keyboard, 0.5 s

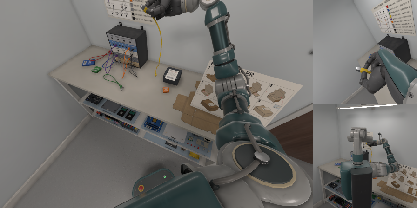R -43 139 512, -87 34 -35, -37 -1 93, 1, tips 17 34 107, 19 55 108, 6 45 63, -10 43 56, -22 41 51. Base. Camera 633, 0 82 57, 100 0 0

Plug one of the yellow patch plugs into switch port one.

> d10 r41 w10 e4 x1
